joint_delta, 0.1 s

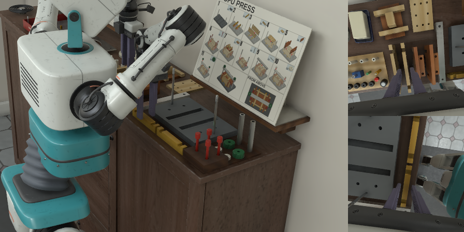R joints 131 1 -113 107 -52 62 -8, 317 41 38, 0 0 -100, -100 -10 0, 35. L joints 129 67 -110 117 -69 98 -126, 372 307 103, 0 0 -100, 9 -100 0, 28. Torso joints 355. Base. Camera -438 -1458 913, 44 77 -46, 88 -48 5

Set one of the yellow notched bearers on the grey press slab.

R492495491505489486507500 B500500500
